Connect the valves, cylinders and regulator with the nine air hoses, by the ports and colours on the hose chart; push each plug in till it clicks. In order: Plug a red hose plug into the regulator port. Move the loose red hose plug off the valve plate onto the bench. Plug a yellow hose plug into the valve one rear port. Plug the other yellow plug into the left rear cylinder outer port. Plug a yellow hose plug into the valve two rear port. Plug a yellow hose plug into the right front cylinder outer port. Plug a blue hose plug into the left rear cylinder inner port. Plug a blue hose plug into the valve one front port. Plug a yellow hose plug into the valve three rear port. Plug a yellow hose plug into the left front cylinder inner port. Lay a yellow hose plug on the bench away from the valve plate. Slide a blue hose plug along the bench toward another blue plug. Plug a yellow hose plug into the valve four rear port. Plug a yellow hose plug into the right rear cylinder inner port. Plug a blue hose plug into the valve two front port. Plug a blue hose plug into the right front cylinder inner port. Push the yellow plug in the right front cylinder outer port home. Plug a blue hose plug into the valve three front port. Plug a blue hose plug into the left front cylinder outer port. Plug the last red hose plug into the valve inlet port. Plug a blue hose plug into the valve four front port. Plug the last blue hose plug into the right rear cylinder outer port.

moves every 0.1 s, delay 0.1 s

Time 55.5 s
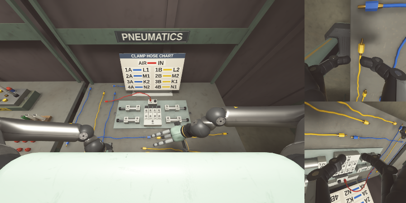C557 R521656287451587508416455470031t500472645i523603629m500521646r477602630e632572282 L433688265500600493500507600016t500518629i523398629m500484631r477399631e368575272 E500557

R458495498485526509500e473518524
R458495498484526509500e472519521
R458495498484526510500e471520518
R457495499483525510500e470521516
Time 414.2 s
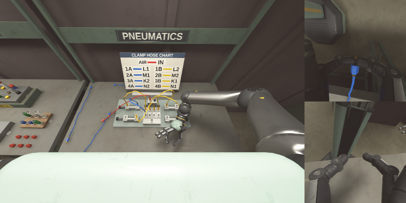C557 R532669281462544419410462521029t500476644i523602629m500523646r477603629e603584306 L373698217515599500401515503000t500509628i523411640m500494630r477411640e357553231 E500557

L497498490500499500500
L492496481500498500500i500501500
L489496476500498500500i500503502r500501500
L489496475500498500500i500505503
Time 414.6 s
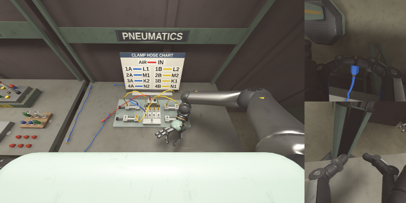C557 R532669281462544419410462521029t500476644i523602629m500523646r477603629e603584306 L371697212515599500401515501000t500509628i523412640m500494630r477411640e357553231 E500557

L490496475500498500500r500502501
L490496475i500502501r500505503
L489496475501498501500i500501501r500506503
L489495475
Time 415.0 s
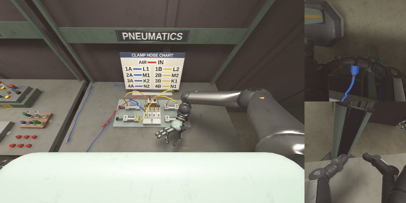C557 R532669281462544419410462521029t500476644i523602629m500523646r477603629e603584306 L366696201515599500401515499000t500509628i523416643m500494630r477414642e357555231 E500557

L490496475500498500500
Re499500501 L490496476500498500500i500497498r500504502e501510497
L493497483
hold
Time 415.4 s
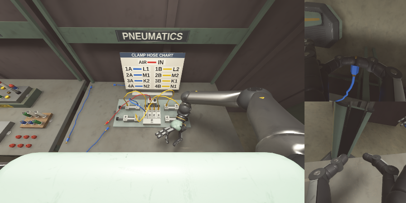C557 R532669281462544419410462521029t500476644i523602629m500523646r477603629e603584306 L361695191515599500401515496000t500509628i523415642m500494630r477419644e357559231 E500557

L500499499
Li500501500r500501500
hold
Li500502501r500501500
Li500504502
L500500498
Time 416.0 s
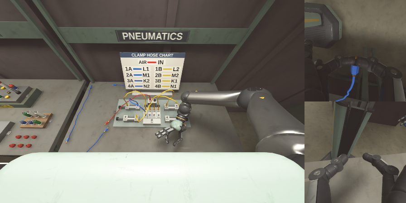C557 R532669281462544419410462521029t500476644i523602629m500523646r477603629e603584306 L361694190515599500401515496000t500509628i523414642m500493630r477422645e357560230 E500557

hold
Li500503501
hold
Li500503501
L506498504500494501500
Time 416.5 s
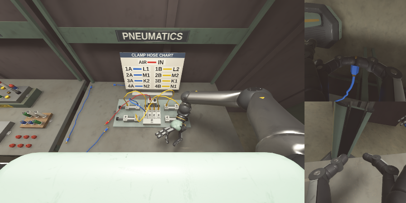C557 R532669281462544419410462521029t500476644i523602629m500523646r477603629e603584306 L361695190515599500401515496000t500509628i523420644m500493630r477423645e357560230 E500557

L520494514499482503500
L532490523498472505500
L536489527498469505500
L536489528499469504500
